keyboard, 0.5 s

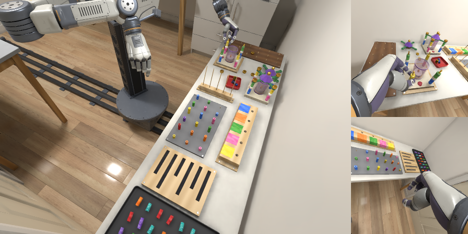R -101 507 589, 0 100 0, 38 0 -92, 17, tips 15 24 125, 15 69 126, 6 43 74, -10 40 66, -22 39 60. L 327 630 991, -23 70 -67, -94 1 33, 2, tips 15 -34 124, 16 -59 126, 7 -44 66, -10 -42 60, -21 -41 54. Base. Camera 1517, 3 81 58, 100 -4 0

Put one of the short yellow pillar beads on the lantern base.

L> f1 x2
